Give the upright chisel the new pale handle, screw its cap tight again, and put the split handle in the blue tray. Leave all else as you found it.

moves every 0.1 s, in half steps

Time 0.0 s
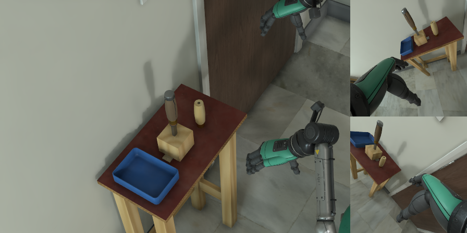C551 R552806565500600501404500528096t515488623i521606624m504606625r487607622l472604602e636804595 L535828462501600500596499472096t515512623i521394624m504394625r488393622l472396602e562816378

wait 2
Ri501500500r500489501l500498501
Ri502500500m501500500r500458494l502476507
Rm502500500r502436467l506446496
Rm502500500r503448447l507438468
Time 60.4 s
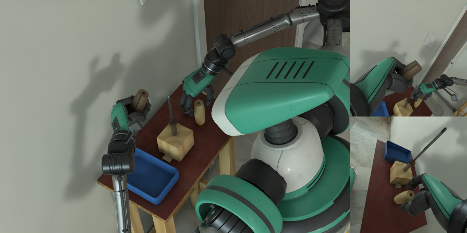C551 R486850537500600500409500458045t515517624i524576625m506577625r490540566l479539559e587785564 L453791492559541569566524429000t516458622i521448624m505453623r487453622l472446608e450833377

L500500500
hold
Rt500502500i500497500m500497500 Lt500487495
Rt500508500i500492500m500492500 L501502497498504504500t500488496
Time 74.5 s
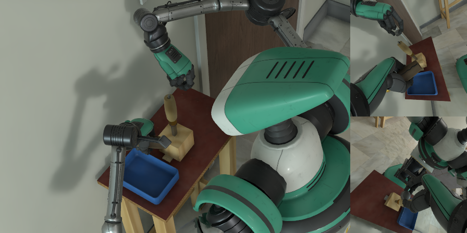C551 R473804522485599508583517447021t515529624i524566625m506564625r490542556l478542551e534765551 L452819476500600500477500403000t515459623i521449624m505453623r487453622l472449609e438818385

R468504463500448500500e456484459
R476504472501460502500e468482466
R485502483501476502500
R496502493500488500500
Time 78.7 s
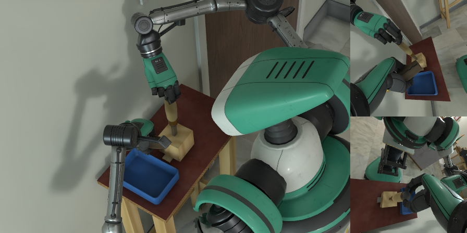C551 R466808516496599511533512406020t514529624i524565625m506564625r490542556l478542551e536762551 L452819476500600500477500403000t515459623i522448624m505453623r487453622l472449609e438819385

R500500500493616500500
R500500500494616501500
R500502500497616502500e587470513
R502502499499616503500
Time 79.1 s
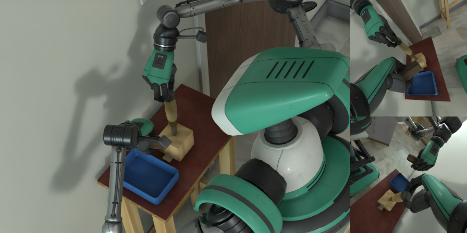C551 R466808516504600508451509413020t514529624i524565625m506563625r490542556l478542551e553759556 L452819476500600500477500403000t515459623i522448624m505453623r487453622l472449609e438819385

R502502499499614503500e568442477
R500502500499612503500t506524492
R500502500501604502500e533418438 Lt500489496l502502499
R500502500501594502500
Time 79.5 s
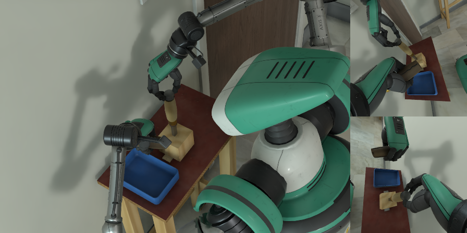C551 R466808516508600502403508476020t514529624i524565625m506563625r490542556l478542551e564744548 L452819476500600500477500403000t515459623i522448624m505453623r487453622l472450609e438819385

R500502500501592502500e502446445
R501502502501596502500e484472465
R501502502501600502500e464488480 Ll500501500
R500502500503606501500e442502489
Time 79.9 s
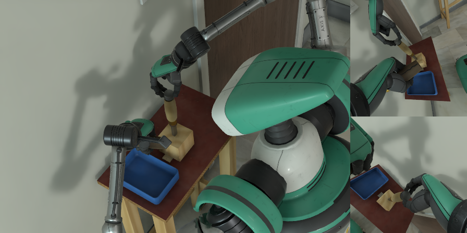C551 R467808516508600496411509545020t514529624i524565625m506563625r490542556l478542551e561737539 L452819476500600500477500403000t516459623i522448624m505453623r487453622l473450608e438819385

R500502500503612501500e420518499
R500502500503616501500e405536506
R500500500503616501500e405538497
R500500500503616501500
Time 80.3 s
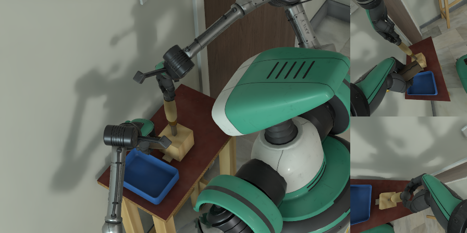C551 R467808516502600491475509596020t514529624i524565625m506563625r490542556l478542551e544743540 L452819476500600500477500403000t516459623i522448624m505453623r487453622l472450609e438819385

R500500500503616501500
R502500499503616498500e437502450
R502500499503612498500e448500450
R503500501502600499500
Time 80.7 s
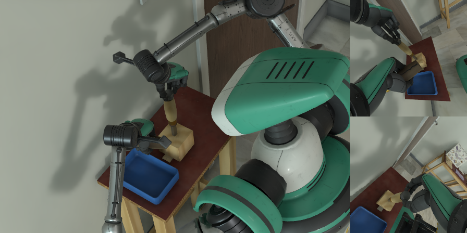C551 R466808516496600493556508583020t515529624i524565625m506563625r490542556l478542551e530743530 L452819476500600500477500403000t516459623i522448624m505453623r487453622l472450609e438818385

R503500501503586501500t506524492i497485495
R503500501500572500500e481494469
R503500501500544500500
R500500500502518499500e497492483
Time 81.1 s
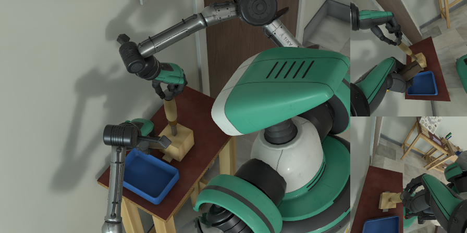C551 R466808516492600495588509546020t516529624i523565625m506563625r490542556l478542551e527743525 L452819476500600500477500403000t516459623i522448624m505453623r487453622l472450609e438818385

hold
hold
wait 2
Rt501512497i499492498m500495498
R503500501500498500500t500499500i500499500m500499500
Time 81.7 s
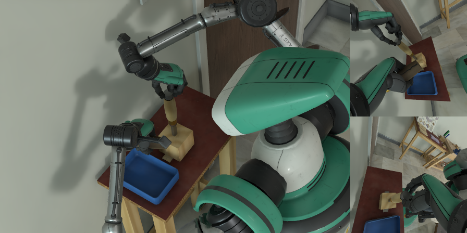C551 R466808516492600496590509543021t517529624i523566626m506563625r490542556l478542551e526743524 L452819476500600500477500403000t516459623i522448624m505453623r487453622l472450609e438818385

R503500501498498504500i500501500m500501500
R503500501495490508500t500499500i500502500m500502500
R501502502494452509500t500499500i500502500m500503500
R500502504492410507500t500498500i500503500m500503500
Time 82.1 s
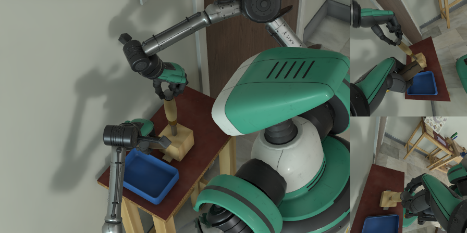C551 R467808516489599491581514557026t517526624i523568626m506565625r490542556l478542551e530741527 L452819476500600500477500403000t516459623i522448624m505453623r487453622l472450609e438818385

R499502503495390503500t499495500i500505500m500507500r500500503l500499502e541506548
R498500501497386502500t499496500i500504499r500499504l501498505
R497500502498386501500t499498500i500501500m500504500r501497504l500499504
R496500500500386500500r500499505e549510545
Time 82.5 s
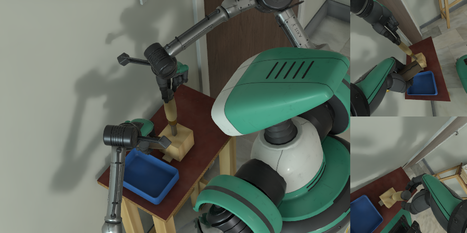C551 R466809516496598483522518596035t516522624i523573625m506571625r490542559l479540554e539743538 L452819476500600500477500403000t516459623i522448624m505453623r487453622l472450609e438819385

R498502497500388500500l500500502
R498500497500388500500r500500504e553526552
R499500498498386501500r500500502l500500502
R499502498498386501500r500500502l500500502e548544553
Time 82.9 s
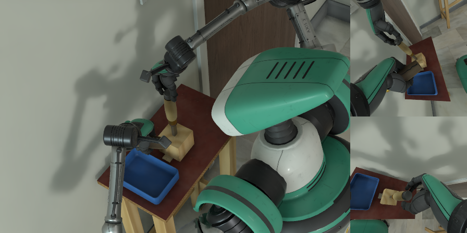C551 R466809516512598487434517573034t516522624i523571626m506571625r490540564l478540557e550749548 L452819476500600500477500403000t516459623i522448624m505453623r487453622l472450609e438819385

R499502498497386499500
R500500496497386499500r500500501
R500502496497386499500e516554535
R501502497498386501500l501499501
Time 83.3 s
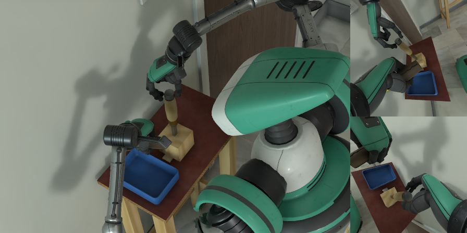C551 R466809516518598501402518498034t516522624i523571626m506571625r490540566l478540559e556760557 L452819476500600500477500403000t516459623i522448624m505453623r487453622l472450609e438818385

R501502497497386499500
R502502496497386499500e470546511
R502502496497386499500 Lt501489496l502502499
R502500496497386499500e445530494
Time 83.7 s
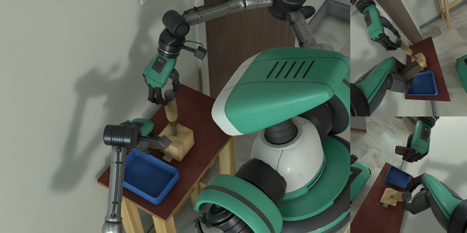C551 R466809516510598514437518424034t516522624i523571626m506571625r490540566l479539560e550770560 L452819476500600500477500403000t516459623i522448624m505453623r487453622l473450608e438818385

R503502498498384497500
R503502498499384498500i501500500e433518478
R503502498499386498500e433508471
R504500500499386498500e434500465 Li499507497l501500500
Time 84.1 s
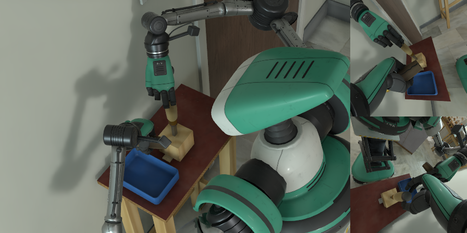C551 R466810516496598517516518403034t516522624i524571626m506571625r490540566l479539560e537774556 L452819476500600500477500403000t516459623i522448624m505453623r487453622l473450608e438818385

R504500500499384498500
R503500501501384497500e447486459
R501502502501386497500e464452456
R501500502502394499500e480426451
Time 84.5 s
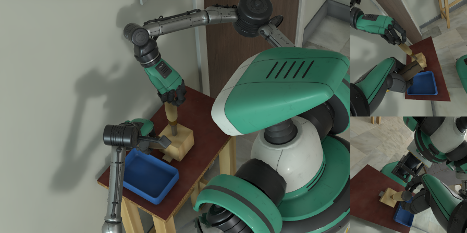C551 R466810516486598509578517440034t516522624i524571626m506571625r490540566l479539560e527770548 L452819476500600500477500403000t516459623i521448624m505453623r487453622l473450608e438818385

R504498502502434499500
R503496501502476499500
Re501496497 Ll499501500
hold
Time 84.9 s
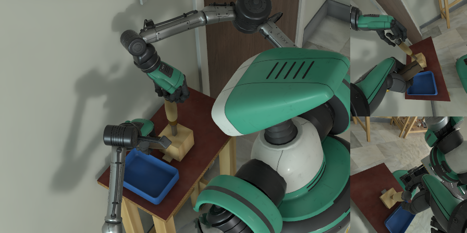C551 R467810516483598504596517476034t516522624i524571626m506571625r490540566l479539560e526764544 L452819476500600500477500403000t516459623i521448624m505453623r487453622l473450608e438819385

hold
Rt499503500i500496500m500498500
R500500500500502500500t499505500i500493500m500495500
hold
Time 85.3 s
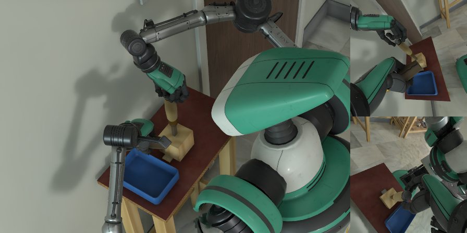C551 R467810516483598504596517476031t515524624i524570626m506571625r490540566l479539560e526764544 L452819476500600500477500403000t516459623i521448624m505453623r487453622l472450609e438819385

R500500500500510500500t500505500i500494499m500495500 Ll501502499
R501498497500548500500t500499500i499498499m500495500e514494508
R501500497500590500500t501505499i499495499m500499500
R499498498500610500500t502514496i498492498m500496498r500500498l500500498e539492526
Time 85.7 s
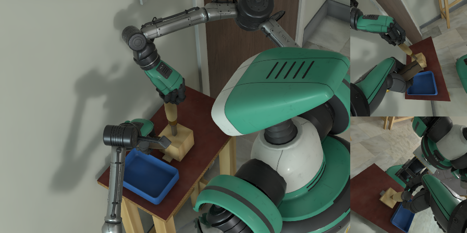C551 R467810515486598510581517445024t514525625i524565625m506564625r490540566l479539560e528764546 L452819476500600500477500403000t516459623i521448624m505453623r487453622l473451608e438818385

R499500498500616500500t504525492i498488496m500493496r500500497
R499500498501616502500t505526491i498486496m500491496l501500497e561486531
R499498498501616502500i498485495r500500497l501501497
R497498499499616503500r500500497e569476521
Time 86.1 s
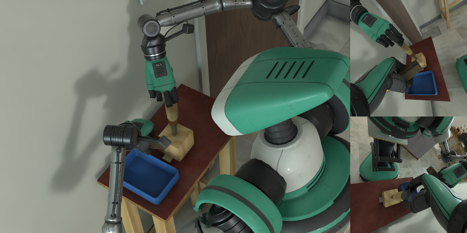C551 R466811516498598518511518402020t513529624i524565626m506563624r490540563l479539556e540761552 L452819476500600500477500403000t516459623i521448624m505453623r487453622l473451608e438819385

R498498501499616503500l501500498
R500498500501616502500r500500497l500500498
R498498501501614502500
R498498501501614502500m499491497r500501497l500500498
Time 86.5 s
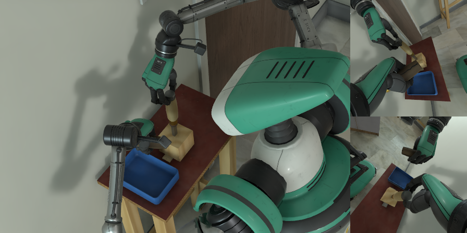C551 R466810516512598513434518427020t513529624i524565625m506563624r490540559l479540554e554754553 L452819476500600500477500403000t516459623i521448624m505453623r487453622l473451608e438819385

R498498501501614502500e543436462
R501498502501610502500t506524492r500501498l500501498
R502498503503604501500e516440448
R502500503503604501500e496470470
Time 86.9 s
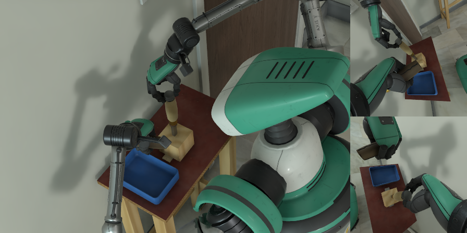C551 R466810516518598500402518498020t514529624i524565626m505563624r490541557l478541552e560742545 L452819476500600500477500403000t516459623i521448624m505453623r487453622l473451608e438819385

R501500502503608501500i497484495m500492497r499501499l500501499e478494490
R501500502503612501500e458510500
R501500502503614501500e440524506
R501498502503614501500e433528501
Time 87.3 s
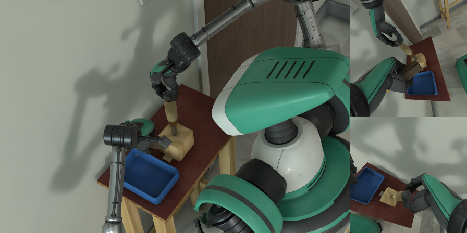C551 R466811516512598487432518571020t514529624i524565626m506562624r490542556l478542551e552743544 L452819476500600500477500403000t516459623i521448624m505453623r487453622l473451608e438818385

R503498501502614499500e427522488
R504498500502614499500
R503498498502616499500
R503498498502616499500e447486448
